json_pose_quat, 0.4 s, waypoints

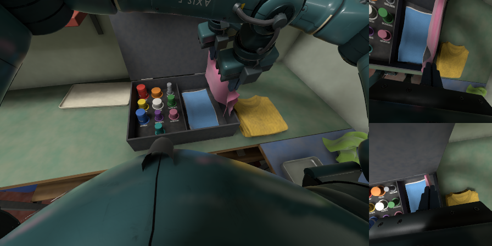R 560 -182 205, 38 -14 -91, 5 -98 17, 2. L 382 -191 209, 29 -14 -95, 4 -99 16, 2. Base. Head -8 55. Camera 101 -10 458, 57 -8 -82, -14 -99 0
{"right": {"position": [0.560, -0.182, 0.205], "rotation": [0.078, 0.978, 0.039, 0.191], "gripper": 0.002}, "left": {"position": [0.382, -0.191, 0.209], "rotation": [0.075, 0.986, 0.029, 0.146], "gripper": 0.002}, "base": [0.000, 0.000, 0.000], "head": [-0.141, 0.959]}

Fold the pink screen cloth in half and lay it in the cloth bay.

{"right": {"position": [0.560, -0.197, 0.176], "rotation": [0.083, 0.978, 0.041, 0.185], "gripper": 0.004}, "left": {"position": [0.384, -0.206, 0.180], "rotation": [0.083, 0.987, 0.032, 0.135], "gripper": 0.004}, "head": [-0.143, 0.957]}
